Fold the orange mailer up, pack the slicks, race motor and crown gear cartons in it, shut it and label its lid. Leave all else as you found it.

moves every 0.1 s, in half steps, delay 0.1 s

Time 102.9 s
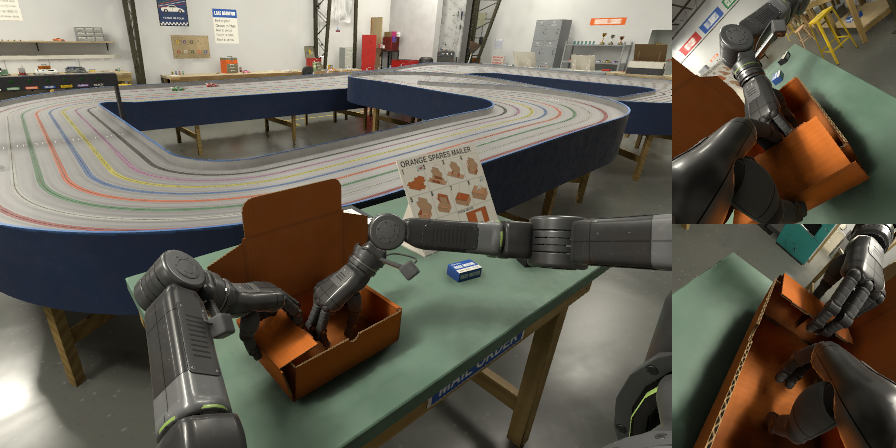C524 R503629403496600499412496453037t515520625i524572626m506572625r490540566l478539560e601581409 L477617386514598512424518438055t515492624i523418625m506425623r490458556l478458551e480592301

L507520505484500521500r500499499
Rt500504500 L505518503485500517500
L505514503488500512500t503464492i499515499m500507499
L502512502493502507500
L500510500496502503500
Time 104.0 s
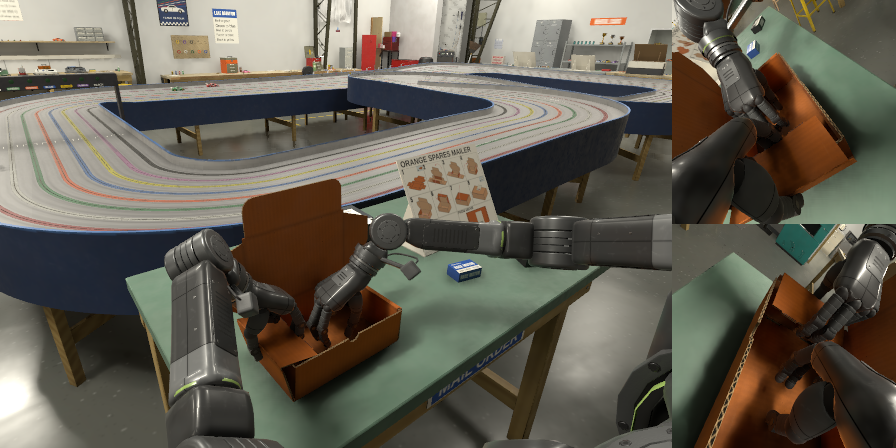C524 R503629403496600498412496453035t515522624i524572626m506572625r490540566l478539560e601581409 L477620385499600499423498437049t515485623i524417624m506424624r490457556l478458551e479589303

hold
Rt500502500
Rt501501500 L495506497505500495500t501484498i499509500m500505499
L497500496511500486500t500501500i500501500m500501500
L498492498518500476500i500499500m500499500
Rt500501500 L500486500521500471500t501500500i500499500m500498500
L502484502521500473500t500499500i500498500m500497500
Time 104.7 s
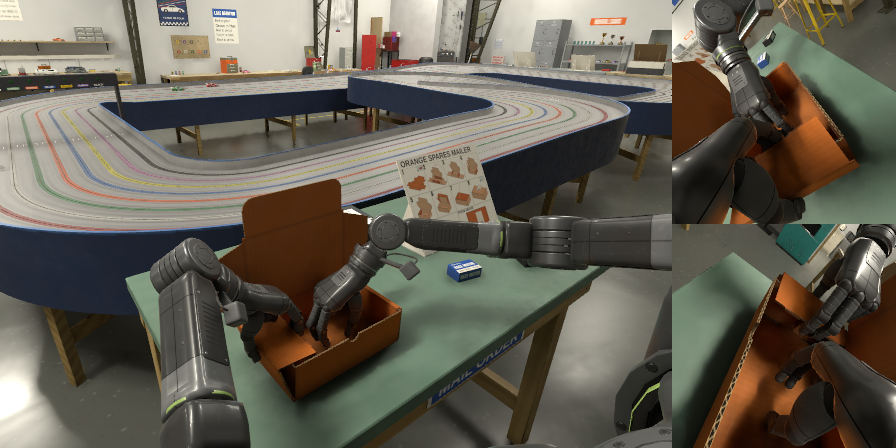C524 R503629403496600498412496453036t516521624i524572626m506572625r490540566l478539560e601581409 L477618385512599509424515437057t515491623i524415624m506422624r490457556l478458551e480592300

L505482503520500476500t500498500i500498500m500497500
L505480503520500476500t500504500i500493500m500491500r500500503l501502502
L503480504519500474500i500493501m500490501r500501504l500501503
Rt500503501 L505484503518500478500t501501501i500494501m500490501r500502507l501502506
L507492505511500486500t501499501m500497501
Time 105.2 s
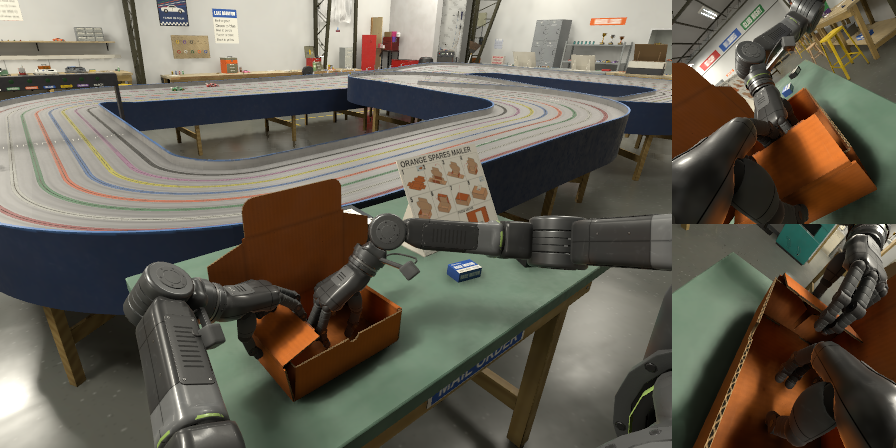C524 R503629403496600498412496453036t516521624i524572626m506572625r490540566l478539560e601581409 L478613387532591526430541442075t515498624i524405625m506411625r490459560l478460554e482595299

L507496505507500493500i500502501r500501506l501501505
Rt500503500 Lt500498500i500505500m500502500
Lt500491501i500503501m500502500
L500502502t501477500i499508501m500508499r500500498l500500499
Lt502462497i499514501m500515498r500500497l500500497
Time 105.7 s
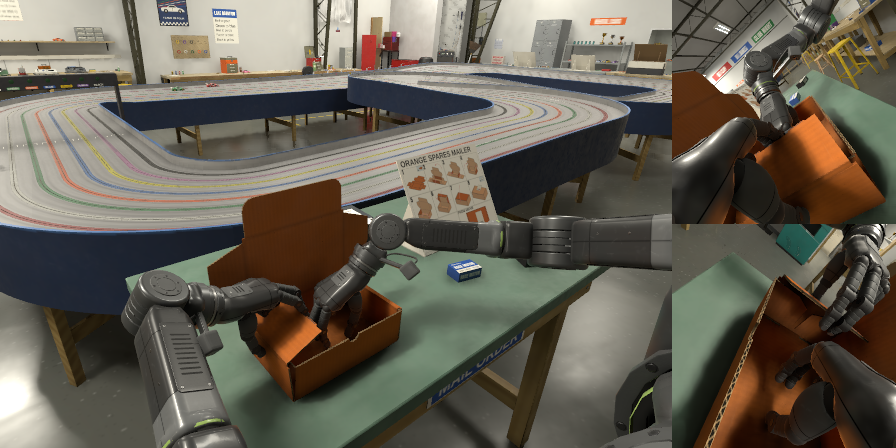C524 R503629403496600499412496453036t516521624i524572626m506572625r490540566l478539560e601581409 L479613387535589529431545443075t515499624i524405626m506413625r490460565l479461559e482596299

Lt503457493i499521500m500517497
Lt503459494i499518500m500512498r500500497l501500497
Rt499503501 L505500503502502498500t502463495i499514500m500508499r500500497
Lt502469497i499509501m500504500l501499498
Lt501478499i500504501m500500501r500500497l500500498
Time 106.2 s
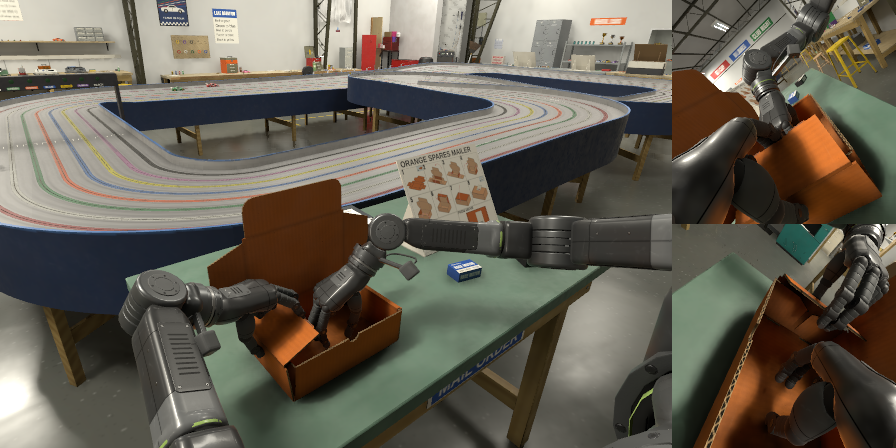C524 R503629403496600499412496453037t515520625i524572626m506572625r490540566l478539560e601581409 L478613387534590528431544443068t515497624i523410626m506419624r490460560l479460555e482596299

R506526499 Lt501483500i500502501m500498501l500500498
Rt500504500 Lt501488500i500501500m500497500r500499497l500500498
Lt501489500i500502500m500498500l500499498
Lt501486500i500504500m500501500
L503500504t501482500i500507501m500504500r499499499l500499499
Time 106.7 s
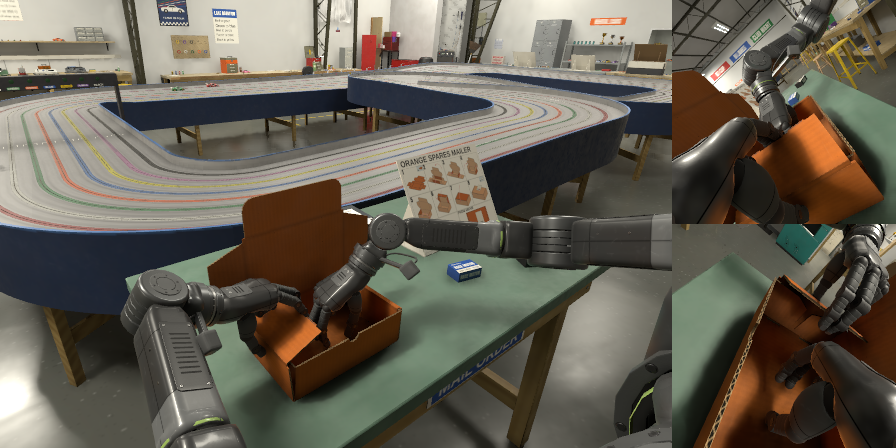C524 R503629403496600499412496453036t516521625i524572626m506572625r490540566l478539560e601581409 L479613387535589528431545443072t515498624i524407625m506414625r490459557l479459552e482596299

Rt499503499 L502502502500500500500t502477499i499510501m500506499l500499500
L500508502492500510500t502464496i499516501m499512498r500499500
L500516502483500520500t503456493i499520500m499514497r500499500
L503518504481500526500t504455491i499521499m499515497r500499499
L505520505481500526500t504456491l500500499
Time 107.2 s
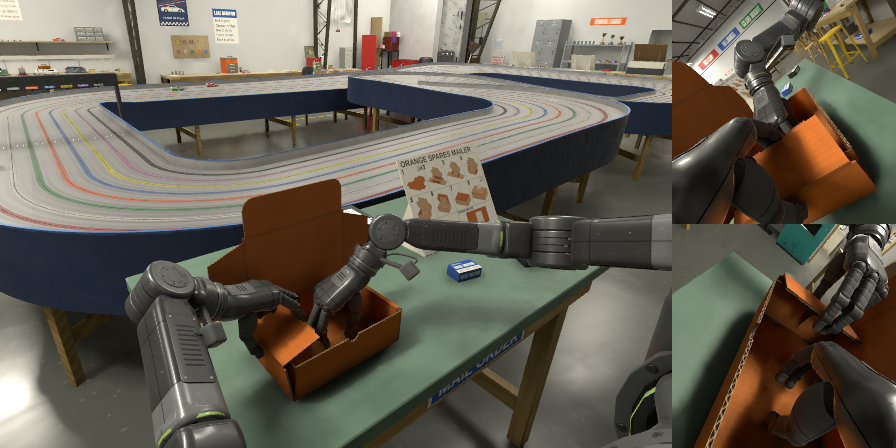C524 R503629403496600499412496453036t515521624i524572626m506572625r490540566l478539560e601581409 L478615386523595519426530439061t515494624i524414625m506422624r490458557l478459552e481594300

L507520507480500524500i499515499m500510498
L507520507480500524500
L507520507482500522500
L505518505485502517500
Rt500504501 L502514502490502510500
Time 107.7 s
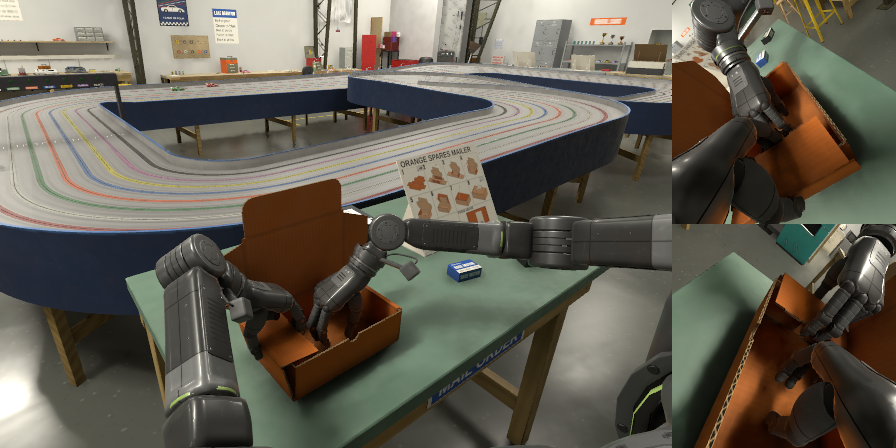C524 R503629403496600499412496453036t515521624i524572626m506572625r490540566l478539560e601581409 L477619386501600501423501437051t515486624i523416625m506424624r490457556l478459551e479590303

L500512500493500505500t503465492i499514499
L500510500498500502500
L500508500
Rt500503500 L498510498
L495510497t503468493m500509499
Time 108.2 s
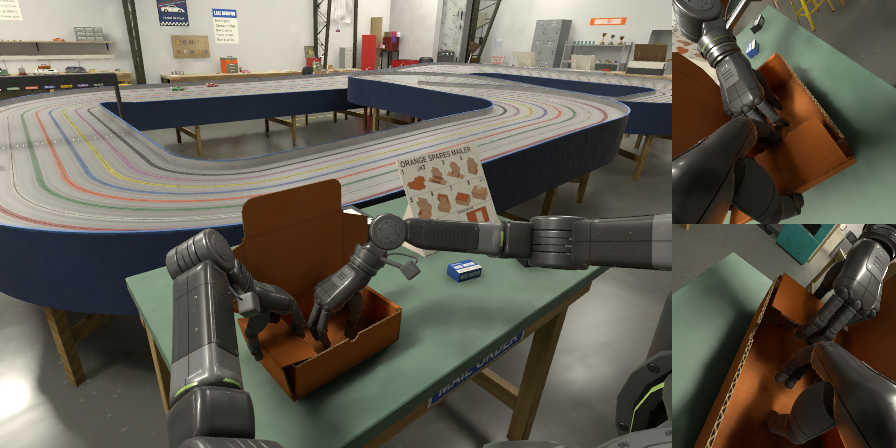C524 R503629403496600499412496453035t515522625i524572626m506572625r490540566l478539560e601581409 L477620385498600499423498437050t515484623i523416625m506424624r490457556l478459551e479590303

L495510497500500498500
hold
Lt502470493i499516499m500511497
Rt500501500
Lt502472494i499516500
L498506500t501486498i500507500m500505499
L498500502501500496500t501500500i500500501m500500501
Rt500501501 L501496504508500490500t500501500i500499500m500499501
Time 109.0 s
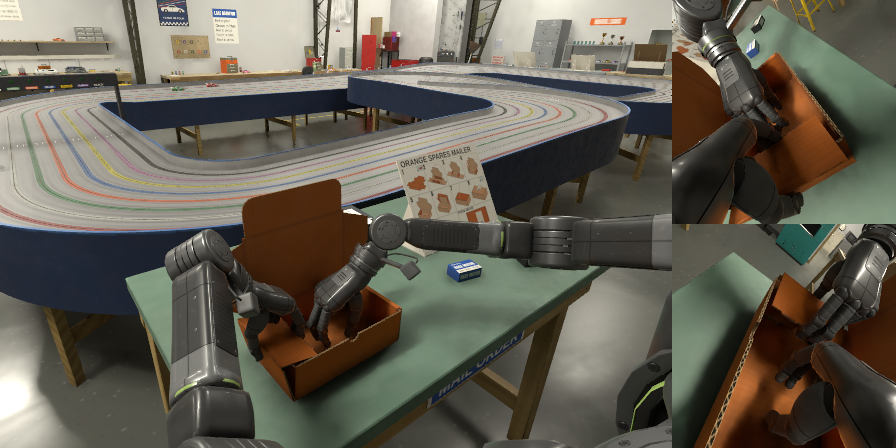C524 R503629403496600498412496453035t516522624i524572626m506572625r490540566l478539560e601581409 L477620385499600499423498437052t515485624i524414625m506423624r490457556l478459551e479589303

L501492504515500483500t500501500i500499500m500498500
L500488502520500476500t500499500i500499500m500498500
L500486502521500471500t500499500i500497500m500497500
L500484502523500469500t500507500i500492500m500490500r500502503l501502502
L500484502524500469500t500513500i499489500m500482500r500502506l501502505
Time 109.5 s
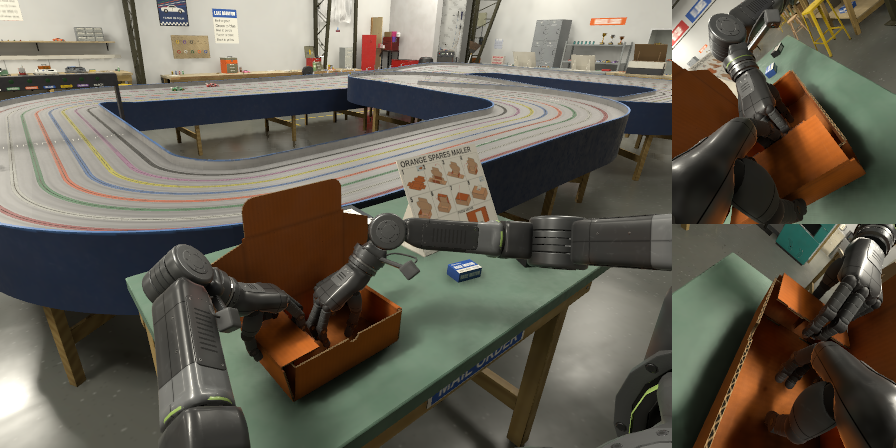C524 R503629403496600498412496453036t516521625i524572626m506572625r490540566l478539560e601581409 L478616386522596517426528439070t515495624i524406625m506414625r490459558l478460552e480593300

L500482502524500469500t500518499i499485499m500479500r500502506l500501504
L500484500524500469500t500516498i500493500m500488500r500500503l500500503
Rt499501500 L498484498524500469500t500509499i500497500m500497500r500500502l500500502
L496486499524500469500t500501500i500503501r500500502
L495486497524500469500t500497501i500503500r500500502l500500502
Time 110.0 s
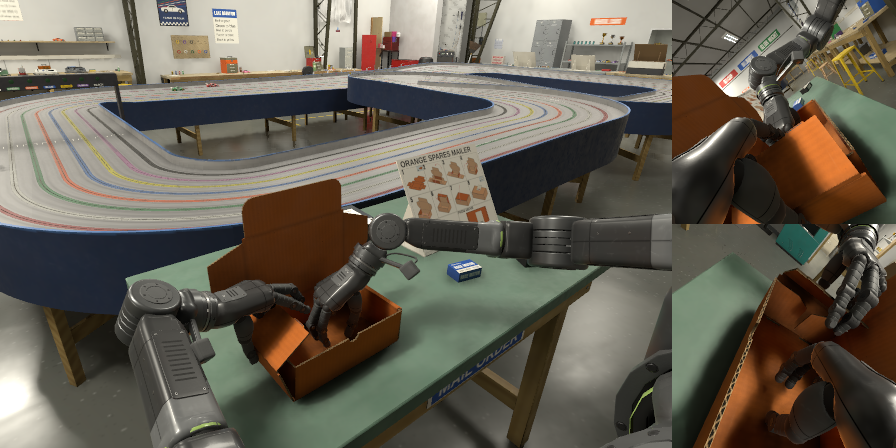C524 R503629403496600498412496453036t516521625i524572626m506572625r490540566l478539560e601581409 L478612387544583536436556448096t515514622i523396625m506399625r490460563l478461557e483597299

L495486497524500469500t500495501i500504500r500500502
L493486495525500471500t500495502r500500502l501500502
L493488495523500471500t500494502r500500502
L493492495516500479500t500493502
L498496498t500492502l500500501
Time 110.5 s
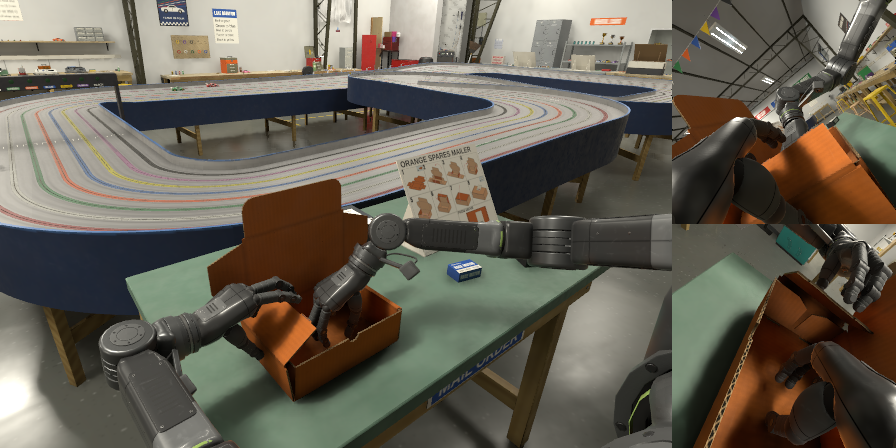C524 R503629403496600498412496453036t516521624i524572626m506572625r490540566l478539560e601581409 L477608386561561550453579461096t515511623i523400625m506400625r490460566l479461559e486599300

Rt499502500 Lt500493502
Lt500494502
hold
Lt500495501
Lt500495501
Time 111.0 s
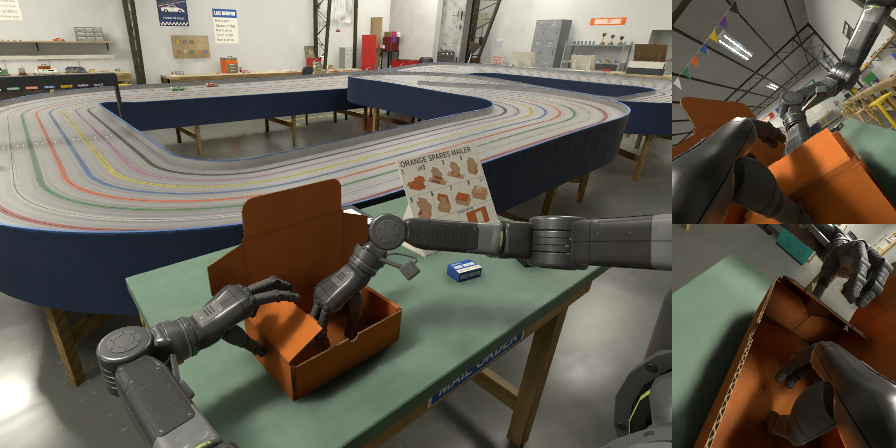C524 R503629403496600498412496453036t516521624i524572626m506572625r490540566l478539560e601581409 L477608386562560551453580462091t515506625i523400625m506400625r490460566l479461560e486599300

hold
Lt500501500i500506500m500505500
L502502502498500500500t500502499i500512500m500511500
L504504501496500503500i500513500m500513500
L502506502t500501500i500513500m500513500
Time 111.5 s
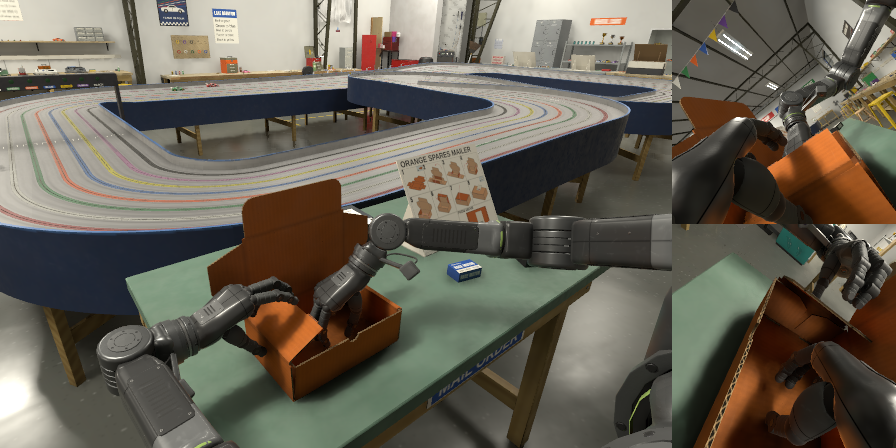C524 R503629403496600498412496453036t515521624i524572626m506572625r490540566l478539560e601581409 L478608386561561550453579461083t514508624i523411625m506409625r490460566l479461560e486599300

L500506500498500502500i500506500m500512500
L498506500i500506500m500505500
L498506500498500502500i500504500m500505500
L498506500t501491502m500502500r500500499
L498504500498500502500r500500498l500500499
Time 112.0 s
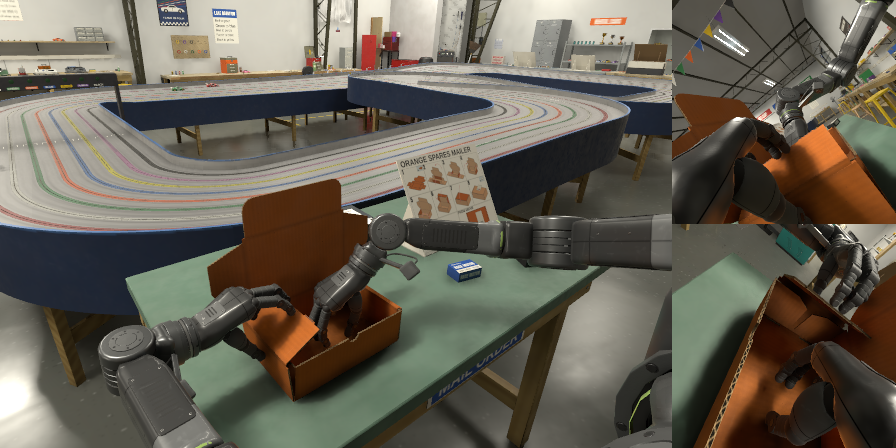C524 R503629403496600498412496453036t515521624i524572626m506572625r490540566l478539560e601581409 L477610386560563549451577460073t515508624i523421625m506420625r490460566l479461560e485599300

L498504500t500490502i500502500m500502500l500500498
L498504500498500502500i500502500r500500498
Li500502500m500502500
L500504498t500495501i500502500l501500499
L498504498498500500500t500495500
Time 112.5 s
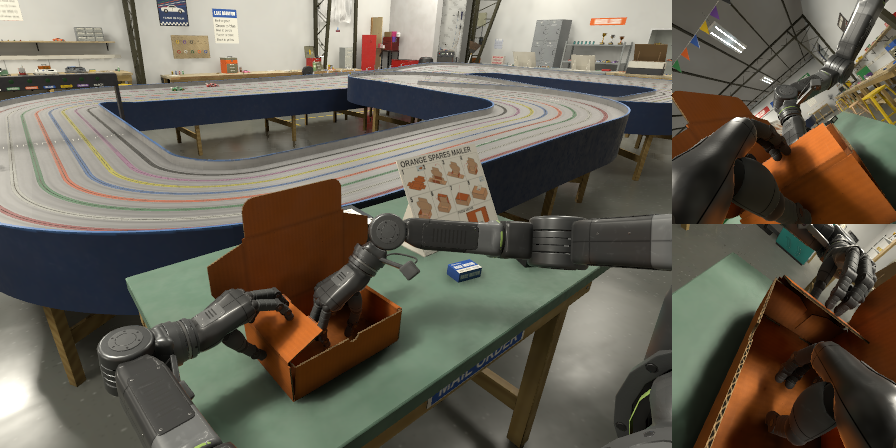C524 R503629403496600498412496453036t515521624i524572626m506572625r490540566l478539560e601581409 L477611385559565548450576459063t515501626i523424625m506422625r490460563l479461557e485599300

L498504498498500502500m500502500
L498504500498500502500i500501500
Rt499502501 L500504500498500502500t500497500i500502500m500503499
Lt500497500m500503499
Li500502500
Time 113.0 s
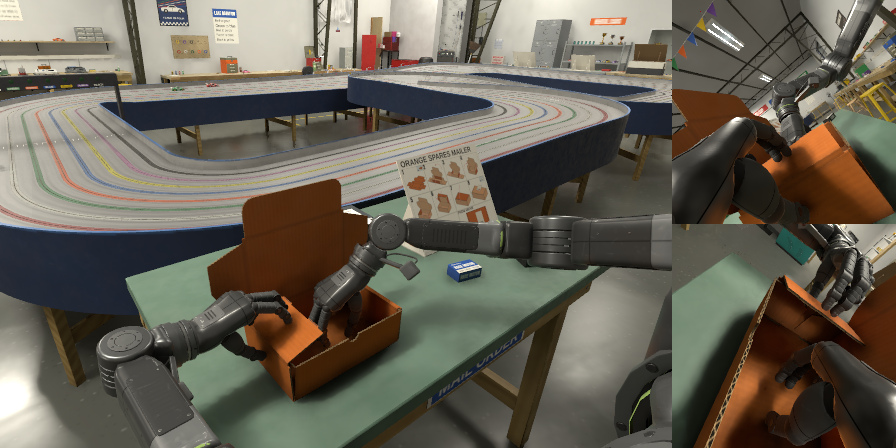C524 R503629403496600498412496453036t515521625i524572626m506572625r490540566l478539560e601581409 L476612385558566547449575458058t515498625i523425625m506425624r490460563l479461557e485598299

Lt501497500i500502500m500502500
Lt501496500
Rt499502500 Li500502500m500502500
Lt501496500i500502500m500502500
Lt500495500i500502500m500503500
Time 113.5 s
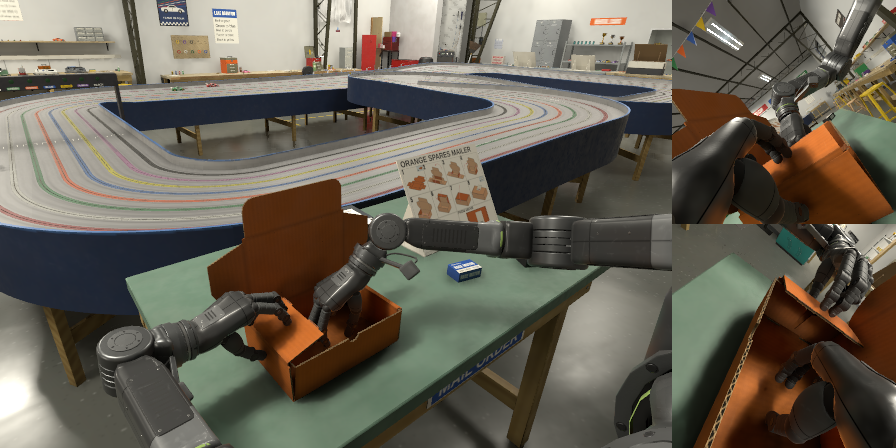C524 R503629403496600498412496453036t515521625i524572626m506572625r490540566l478539560e601581409 L476612385558566547449575458054t515497625i523428625m506427624r490460563l479461557e485599299

L502498502i500502500
Lt500495500i500503500
Lt501495500m500503500
Lt501494500i500503500
Lt501494500i500503500m500503500
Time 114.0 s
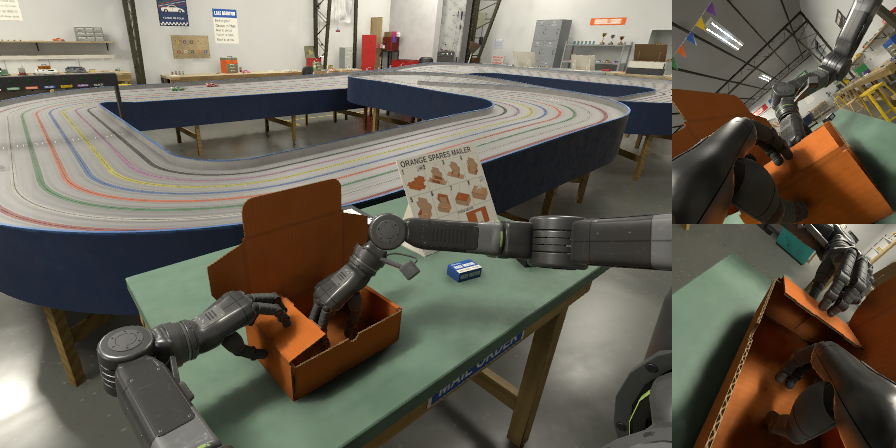C524 R503629403496600498412496453036t515521625i524572626m506572625r490540566l478539560e601581409 L477612385558566547449575458048t515494625i523431625m506430625r490460563l479461557e485599299

Rt499502500 Lt501494500i500503500m500503500
Lt500493500i500504500m500503500r500499499
Lt500493499i500504499m500504499
Lt500493499i500504499l500500499
Lt500492499i500504499m500504499r500500498
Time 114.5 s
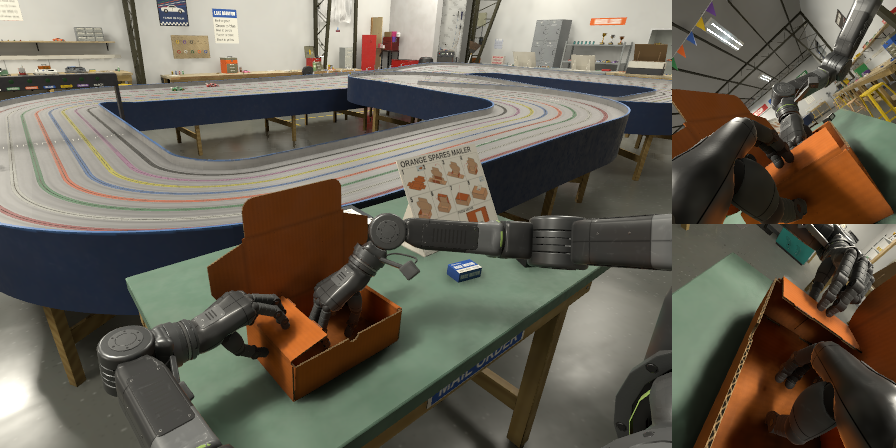C524 R503629403496600498412496453036t515521625i524572626m506572625r490540566l478539560e601581409 L477611385558566547449575458041t515491624i523436625m506435624r490459563l479461557e485599299

Lt501492500m500504500l500499498
Lt501492500i500503500r500500497l500499498
Lt501494500i500501500r500499498l500499498
Lt500496500m500501500
Lt500497500m500500501r500500501l500500501
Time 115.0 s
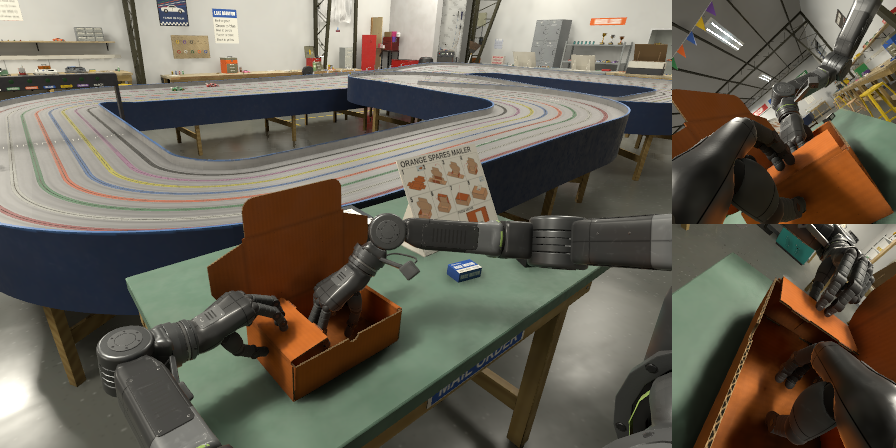C524 R503629403496600499412496453036t515521625i524572626m506572625r490540566l478539560e601581409 L477611385558566547449575458037t515490624i523438625m506437625r490458559l478459554e485599299

L502500502498500500500t500498500i500499501
L507502505493500507500r500501503l501501502
L512502510485500517500l501501502
Rt500503499 L517504513479500527500t501498500r500500502
L517506513477500531500r500500502l500500502
L517510513476500531500
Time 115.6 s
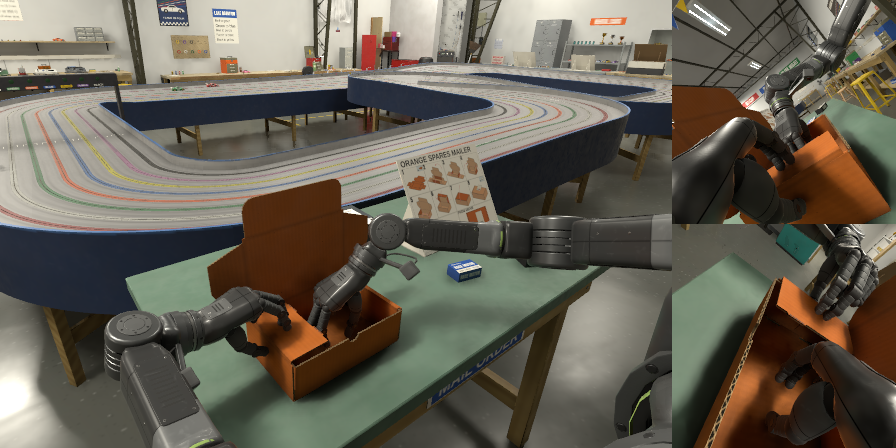C524 R503629403496600499412496453036t515521624i524572626m506572625r490540566l478539560e601581409 L478612386548578539440562450040t515492624i523437626m506437625r490459563l479461557e484598298

L516512511476500531500m500499500
Rt500503501 L514516511475500529500
L514518511475500529500
L514518511476500531500r500500501
Rt499503501 L512518510475500529500
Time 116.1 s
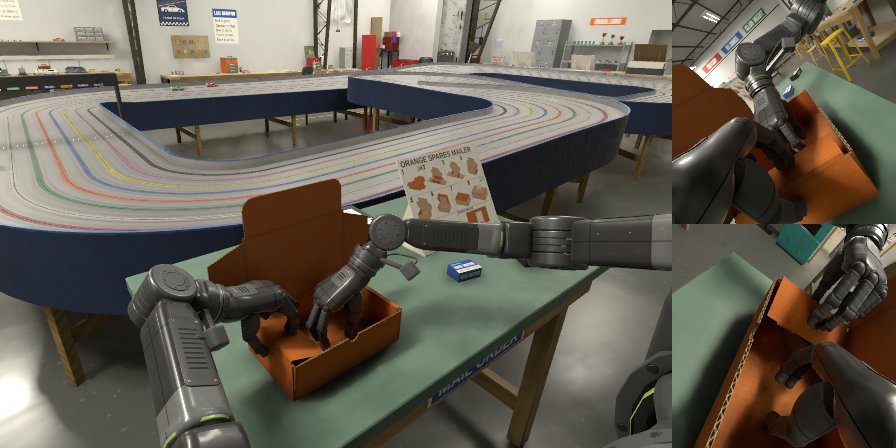C524 R503629403496600499412496453036t515521624i524572626m506572625r490540566l478539560e601581409 L480615387525595520427532440042t515493624i523437626m506436625r490459564l479460558e482594301

L510512508483500520500
Lt500495500
hold
L502504502
hold
Rt500503500 L502506502498500502500t501485500i500503499m500502499
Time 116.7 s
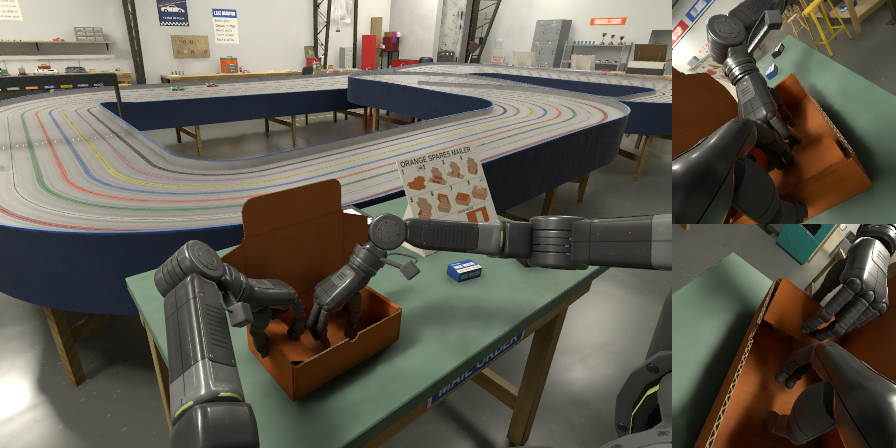C524 R503629403496600499412496453036t515521625i524572626m506572625r490540566l478539560e601581409 L481617388513598511424518437044t515495624i523437626m506436625r490459565l479460558e481593302

L500508502495500505500t501477499i499505498m500505498r500500498l500500499
L500512502492500510500t502476498i499506498m500506498r500500497l500500498
L500512502490502510500t502477498i499505498m500506498
L502512502490502510500t501479497i500504499r499500497l500500498
L502512502490500510500t501480497i500504499m499504498r499499498l500499498
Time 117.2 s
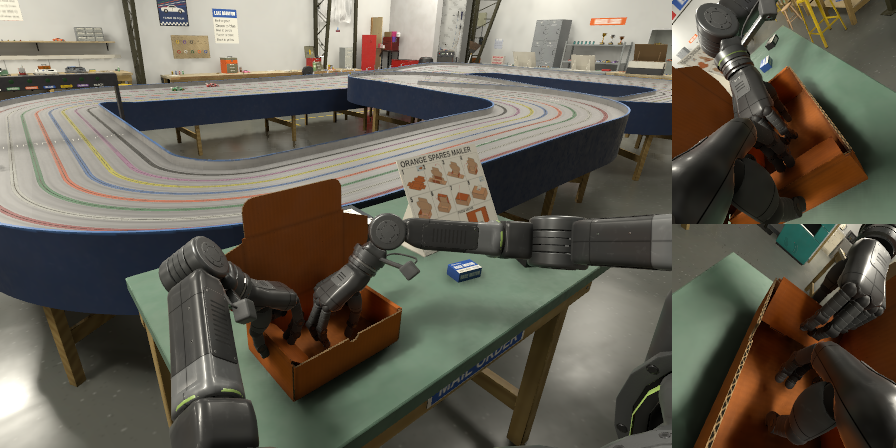C524 R503629403496600499412496453036t515521625i524572626m506572625r490540566l478539560e601581409 L479618387506600505423508437031t515487624i523442624m506441624r491459562l478460556e481591303

L502512502494500509500t501481497m499504498
Lt501481498i499504499r500499499
Lt501477496i499508498m500507498r500499498l501500499
Lt501477496i499509498m500508499l501500498
Lt500480497i500506499m500505500r500499497l500499498
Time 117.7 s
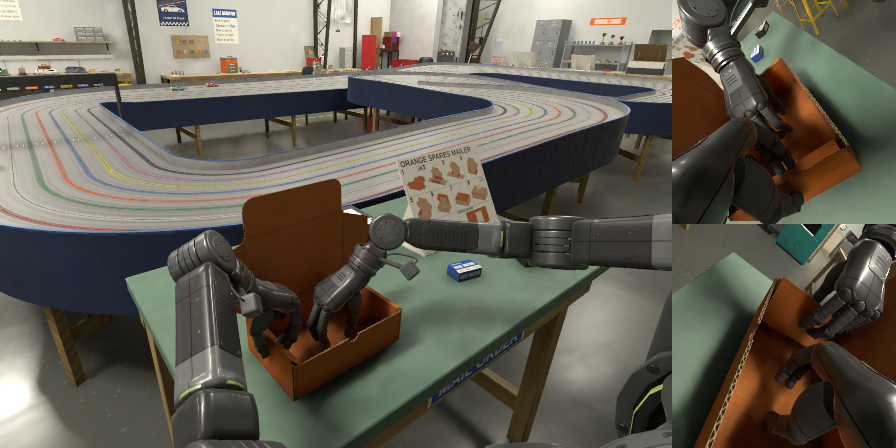C524 R503629403496600499412496453036t515521624i524572626m506572625r490540566l478539560e601581409 L478619386501600501423501436021t515482624i523447623m506446622r490458559l478459554e480591304

Lt500487498i500499500m500499501l500499498
Lt500489498i500497501m500497501r500499498l500499498
L505508503t500479495i499502499m500501499l500500499
L500508498501500496500t501471492i499507497m500506497
Rt500504500 L495508495t501470492m500508496r500500501
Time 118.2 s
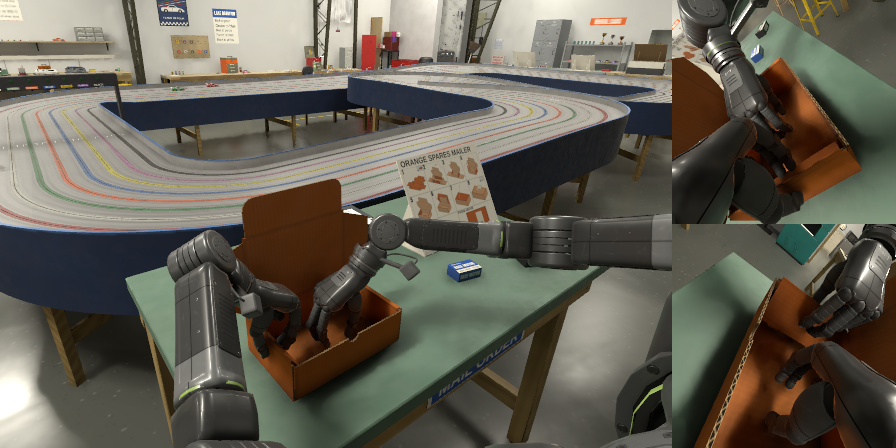C524 R503629403496600499412496453036t515521624i524572626m506572625r490540566l478539560e601581409 L478619386501600501423502436019t515481624i522447624m506446623r490457557l478458551e480591303

L493508495t502469491i498512496m499511495l501500501
L495508495500502498500t502470491i497513495m499513494
L493510495i497514494m499515493
L493512495t502471490i497516493r500500499
Rt500502500 L491512494t502471490m499516491l500500499
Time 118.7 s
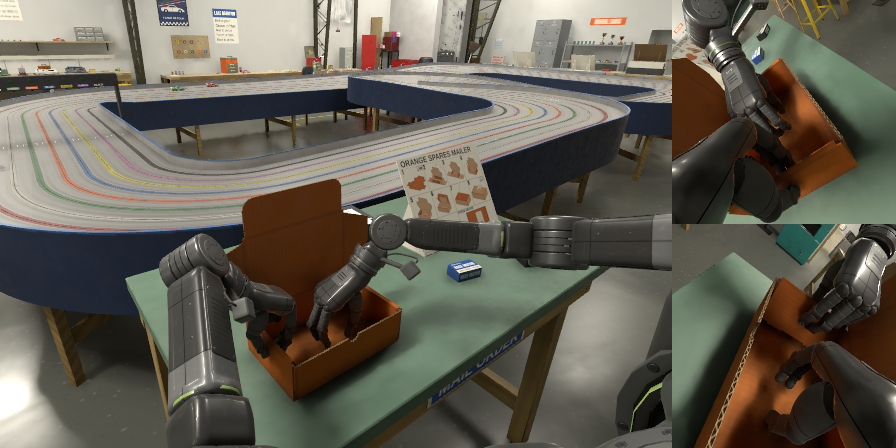C524 R503629404496600499412496453035t515522624i524572626m506572625r490540566l478539560e601581409 L477619385503600502422504437013t515474623i523447624m506446624r490457558l479458552e480591302

hold
Lt502471490i494517492m500516491
Rt500501500
Li494517491m500517490r500500499
Rt500500501
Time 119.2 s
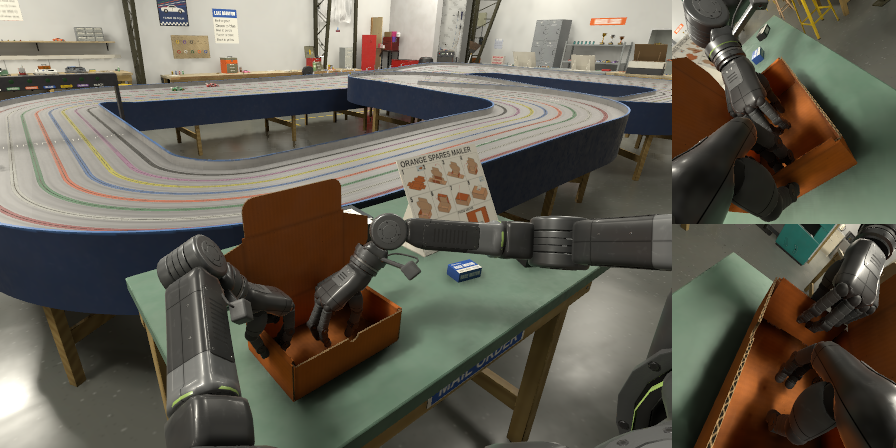C524 R503629404496600498412495453035t515522624i524572626m506572625r490540566l478539560e601581409 L477619385503600503422504437010t515472623i524447625m506447624r490457557l478458551e480591302

hold
L493512495
L493518495
Rt500500501 L495524495
L495530495496500501500
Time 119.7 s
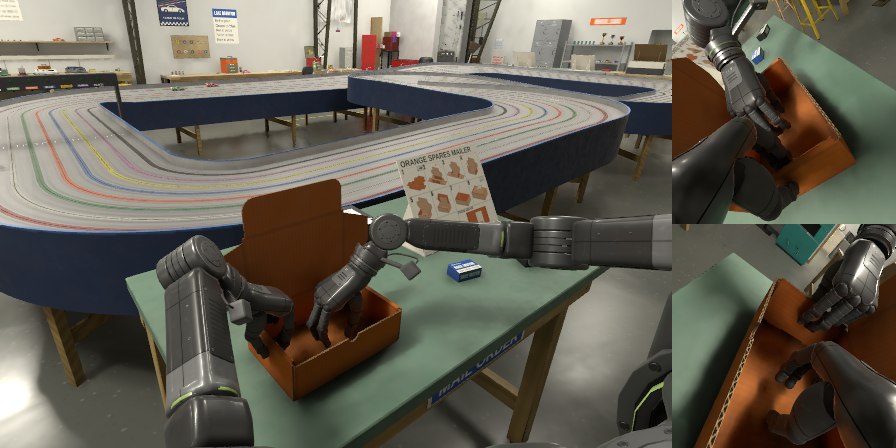C524 R503629403496600498412495453035t515522624i524572626m506572625r490540566l478539560e601581409 L477620385503600503422504437010t515472623i523447625m506447624r490457556l478458551e480591302

L495536495494500503500
L495538497494500503500
Rt501500500 L495538497495500505500t504472489i497513494m499512494
L495538497491500506500
Rt501499500 L495538497489500508500
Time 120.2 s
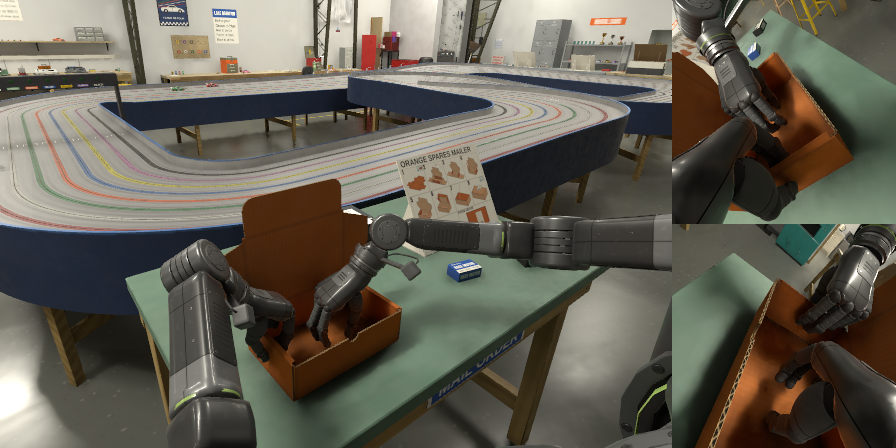C524 R503629403495600499412495452035t514522624i524572626m506572625r490540566l478539560e601581409 L476622385499600501422500437003t514470622i522452622m505452621r490457556l478458551e480591302

hold
Rt502499501
hold
hold
L493538495t503480493i499508496m501507496
L493544493t501494499i500502499m500502499
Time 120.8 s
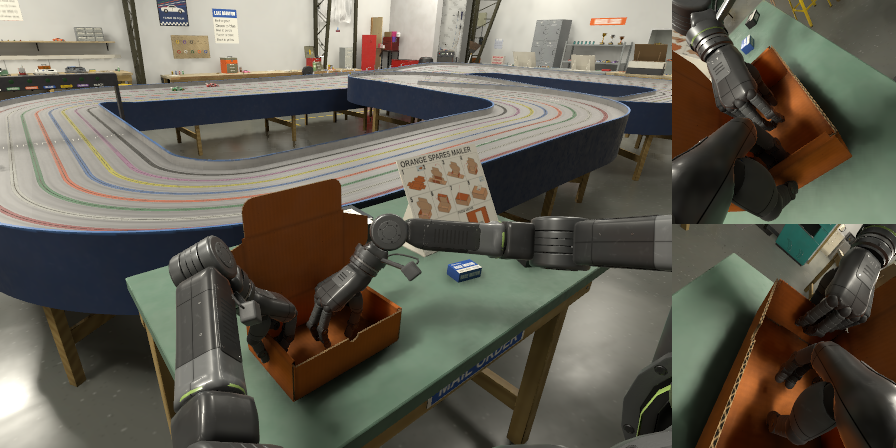C524 R503629403495600499412495452035t514522624i524572626m506572625r490540566l478539560e601581409 L476623385495600499422496437003t515471622i522452623m506452621r490457554l478458551e480590303

Rt503499501 Lt500501500i500499500m500499500
hold
Rt503498501 Lr500500502
Rt502497501 Lt500497499r500500503
Lt500496501i502494502m501493504r500502514l501503509
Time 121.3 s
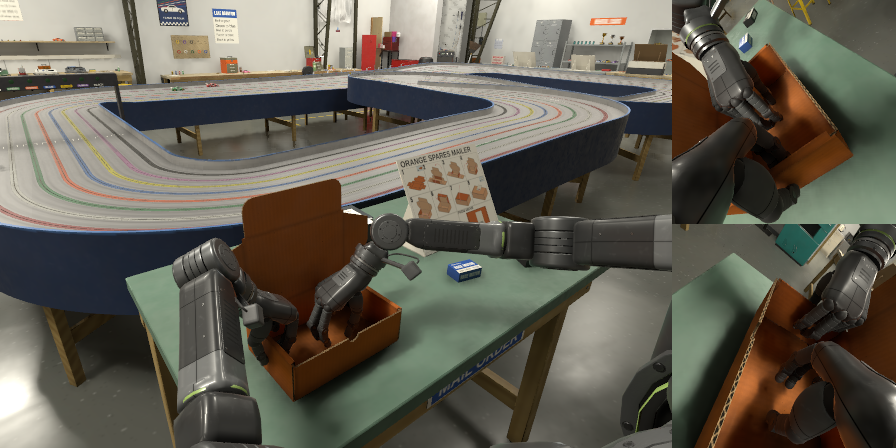C524 R503629403495600499412495452035t515522624i524572626m506572625r490540566l478539560e601581409 L477624385494600499422495438009t515475623i522451623m505451621r491458552l478459551e480591303

Lt501491500i501497501m501496503r500502513l501502508
Rt502497501 Lt502484498i500501500m501500501r499501511l501501504
Rt502497501 Lt502482496i499506498m500505497r499500506l501499498
Lt501488497i499503499m500503498r499499504
L492532491t502480494i499507497m499506497l501500498
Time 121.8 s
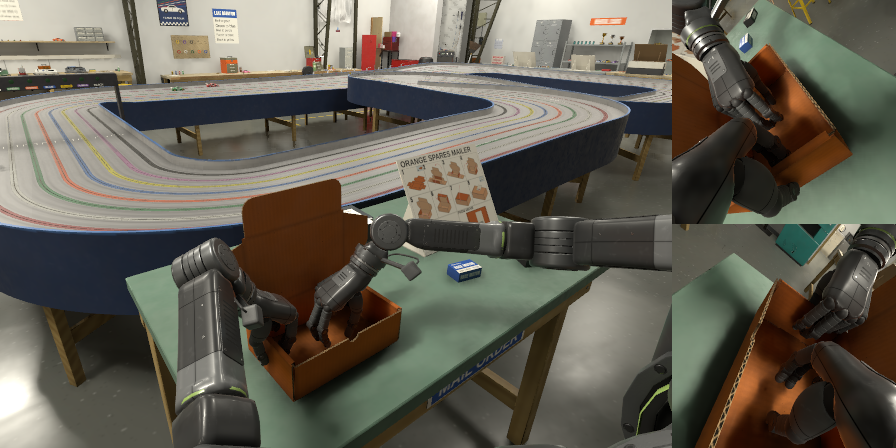C524 R503629403495600499412495452035t515522625i524572626m506572625r490540566l478539560e601581409 L476624385493600499422495438010t515472624i523448624m506447624r490458554l479460556e480591302

L492524491494498491500t504468487i498512494m499511494l500500498e497502493
Rt503497500 L492522491496498491500t505464484i497514493m499513492r500500503l500500498e497500493
Lt505462483i496515493m499514492l500500498
L490526492495496495500r500500502l500499498
Rt502497501 L492534491493496497500m500510494l500499498
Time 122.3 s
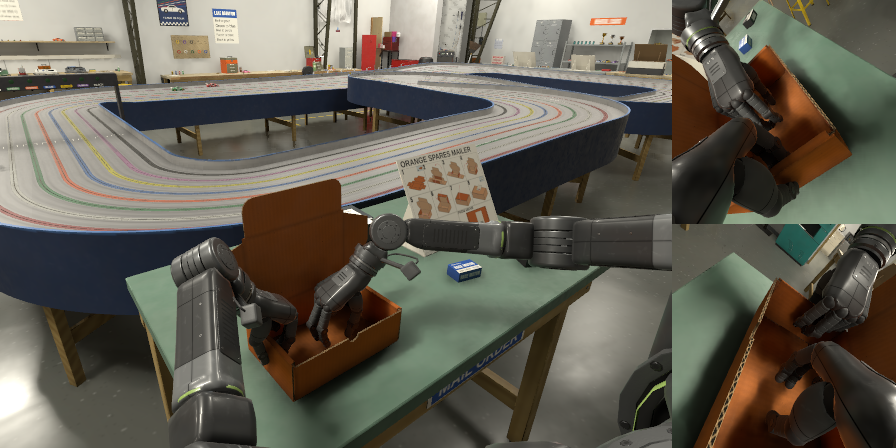C524 R503629403495600499412495452035t516522624i524572626m506572625r490540566l478539560e601581409 L476624385494600499422494438003t515471624i524453622m505453621r490457554l478460554e479590302

L492538491493496497500i495509495
L492538491i495509496m499509495l500499498
Li496510495
Rt502496502
hold
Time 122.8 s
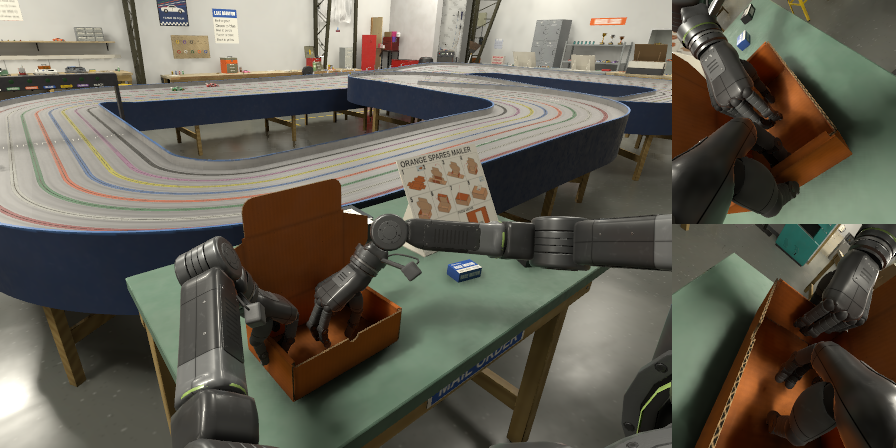C524 R503629403495600499412495452035t515522624i524572626m506572625r490540566l478539560e601581409 L476624385492600498422493438003t515471624i522453623m507453621r490457554l478459551e479590302

hold
hold
Lt503471490i498508496m498507496r500500502
Rt503496501 L490540490t501490498i499503499m499502499r500500501
Lt500501500i500499500m500499500
Lt500501500m501498500r500500501
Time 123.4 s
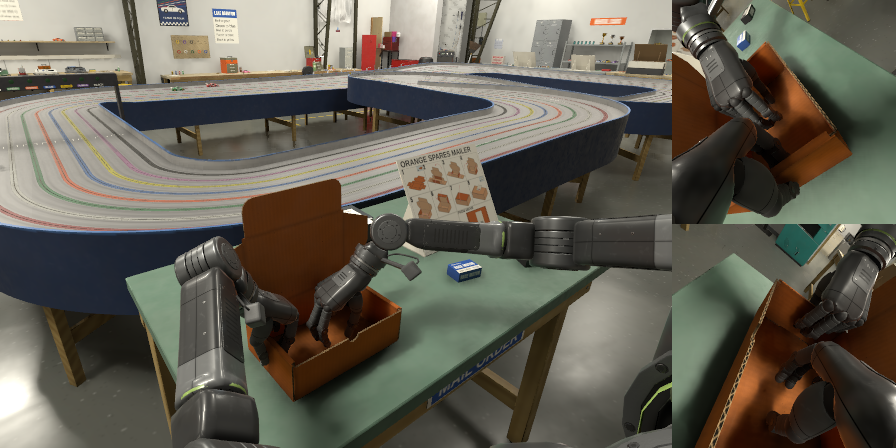C524 R503629403495600499412495452035t515522625i524572626m506572625r490540566l478539560e601581409 L476624385492600498422493438006t515473624i522453623m506453621r490457553l478459551e480590303

Lt500501499i501497500m501497500r500500501
L489534488t500500499i500497500m501497500
Rt502495500 Lt500502499i501491501m501492501r500500505l500500501
Lt500506500i501483502m501483503r500502510l500501503
Rt502495500 Lt500507500i501483502m500483503r499502512
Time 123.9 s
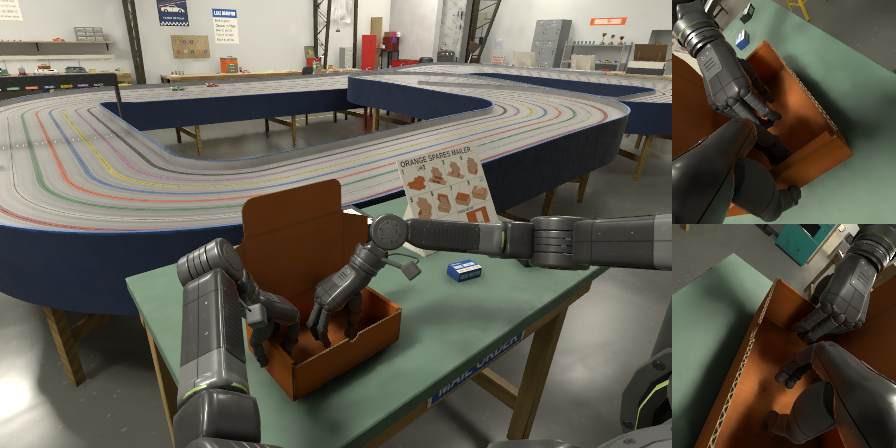C524 R503629403495600499412495452036t515522624i524572626m506572625r490540566l478539560e601581409 L477625385492600498422493438025t515479624i523439624m508439623r491458552l477459552e480590303

Lt500503501i501488502m499488503r499501516l501502506
Lt500498501r499501516l501501503
Lt500495501i500498501m499498501r499499520
Rt503496502 Lt500496500i500499500r499499520l501500502
Lr500498520
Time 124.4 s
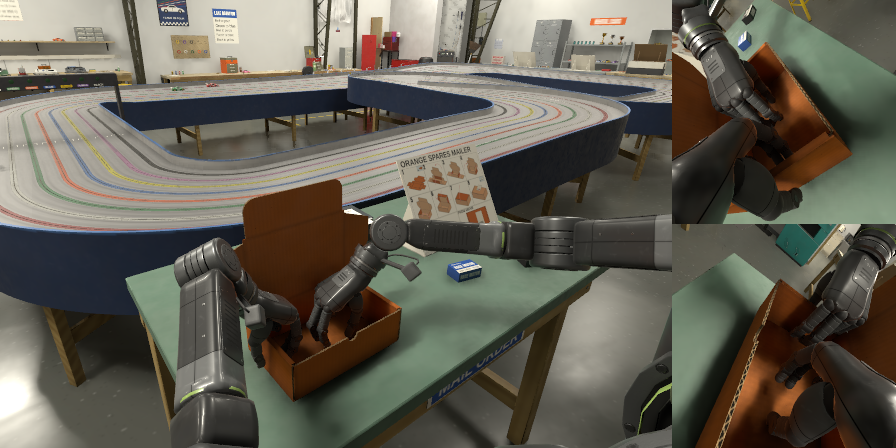C524 R503629403495600499412495452036t514521624i524572626m506572625r490540566l478539560e601581409 L476624385492600499422494437033t515478625i523431626m507431625r489459561l478461557e480590302

L488534490491498494500t500501500i500497500m500497500r500497515
L488490492r500500511l500500502
Rt502494501 L488468492i500498500l500500502
L489448494499498494500r500502507l500501501
Rt501494501 L489436496502498491500r500504503
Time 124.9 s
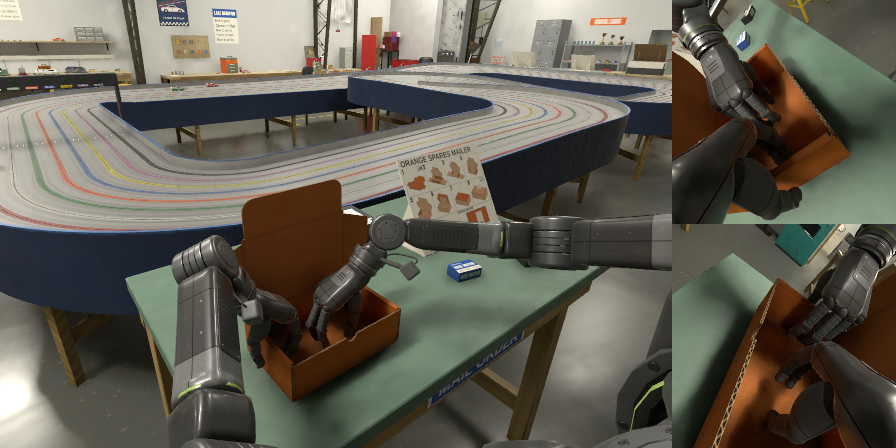C524 R503629403495600498412495452035t517522624i524572626m506572625r490540566l478539560e601581409 L475621384494600496422493437036t515479625i524428626m507428625r489457578l479461560e478589302

L495432497504498491500r501502492
R508516498t500495501 L499432494505498493500r501502489
R508476498 L493434485505492493500r501501490
R506428499t500495501 L487438474507484493500r500500495
R504386501t499499500 L485450464507474493500r500500498
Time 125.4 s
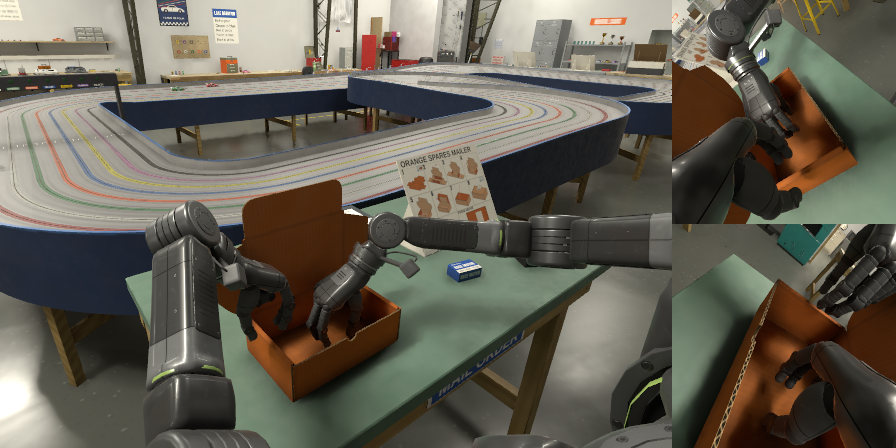C524 R503623404496600498412495452040t516517625i524572626m506572625r490540566l478539560e602579411 L473604381501600501426501432036t515479625i524428626m507428625r490460568l479461560e475585300

R513382504t499503499 L488464461507466495500
R541404521500506500500t499504499e534456526 L488472460505462495500r500500499
R565424540498510500500e562464525 L483472454505462495500
R588454556498514500500e585478520 L477472445507464495500
R595466561498514502500e594486512 L469470437507464495500
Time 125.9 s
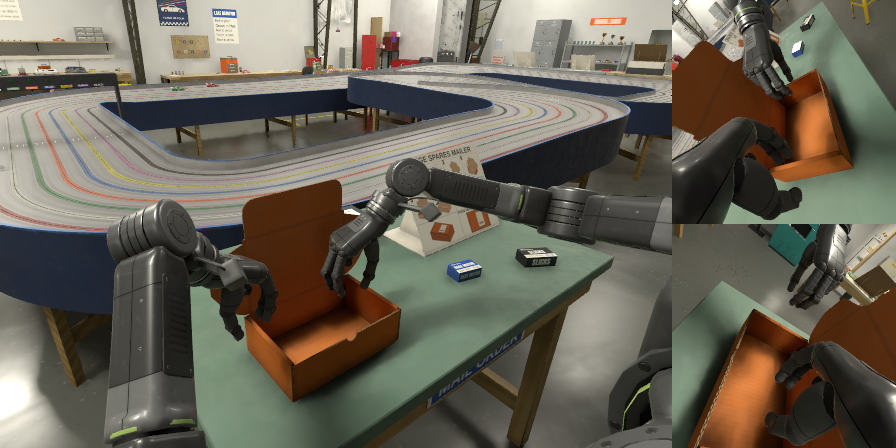C524 R514601411494600498409494458037t515520624i524572626m506572625r490540566l478539560e613569417 L469595370504600508451509413036t515479625i524428626m507428625r490460566l478461560e472590285

R598476554498514502500t500501500e597488506 L468474431507464495500
R595472549498518502500 L469474435506466497500
R591474537499526504500 L480484459504478499500
R587474530497536507500 L493494483
R584474522498540509500
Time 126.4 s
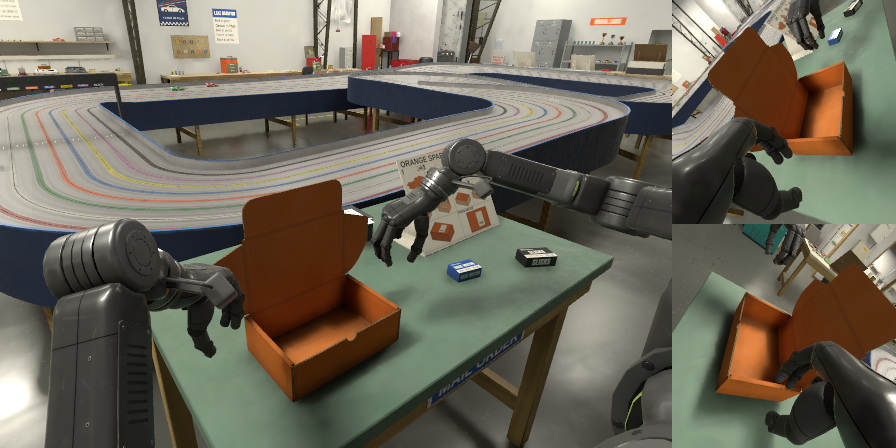C524 R538594423490599498403490477036t515521624i524572626m506572625r490540566l478539560e639566416 L463591358504599513472514405036t515479625i524428626m507428625r490460566l478461560e471592272

R575474518498536509500
R546482507499522504500
R516492501
R500500498
L498500498
